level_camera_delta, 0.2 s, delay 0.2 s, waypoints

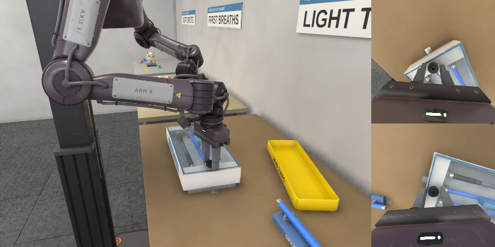R 63 395 669, 0 100 0, -52 0 85, 36. L -3 396 994, 0 100 0, 91 0 -42, 36. Base. Camera 483, -1 38 93, 100 3 0

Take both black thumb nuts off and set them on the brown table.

R500500501500602500500 L500500500500602500500 B500500500
